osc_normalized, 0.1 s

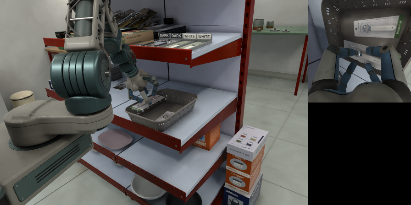R 566 -56 115, 49 -7 -87, -50 79 -35, 48, tips 0 -30 155, 37 0 157, 0 36 157, -26 0 153. Camera -245 -553 511, 79 45 -41, 46 -88 -8

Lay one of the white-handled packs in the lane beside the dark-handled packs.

[-0.016, 0.002, 0.009, 0.000, 0.000, 0.000, 0.59, 0.000, 0.000, 0.000, 0.000, 0.000, 0.000, 0.000, 0.000, 0.000, 0.000, 0.000, 0.000]
